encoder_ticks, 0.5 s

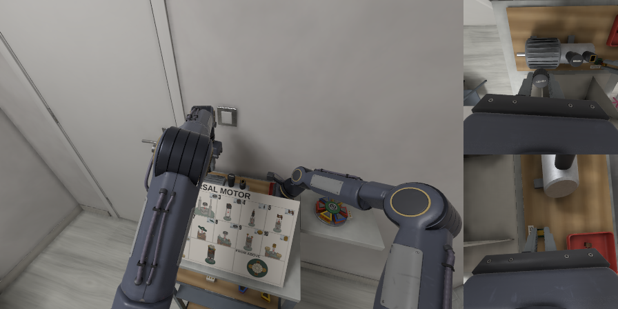R joints 4 62 23 76 -15 44 -72, 564 8 63, -1 50 -87, 100 1 -1, 13. L joints -25 50 -51 65 18 74 158, 587 256 207, 0 0 -100, -10 -100 0, 30. Torso joints 584. Base. Camera 57 21 747, 74 19 -64, 25 -97 0
2091,2751,2312,2913,1878,2552,1227,13,1764,2619,1469,2782,2250,2896,3848,30,584,0,0,2048

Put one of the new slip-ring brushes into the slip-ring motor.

2071,2673,2330,2905,1898,2632,1256,0,1764,2619,1469,2782,2250,2896,3848,0,584,0,0,2048
